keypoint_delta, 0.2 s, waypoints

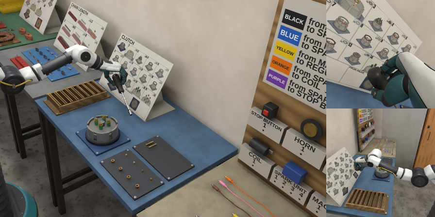R -155 839 1421, 28 96 4, 87 -27 42, 24, tips 16 27 124, 21 65 125, 4 67 125, -12 64 122, -28 64 109. Base. Camera 1852, 4 57 82, 100 -7 0

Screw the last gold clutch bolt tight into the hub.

R491546522511493468482507465t499528490i499484495m500490496r501496499l500501500 B500500500
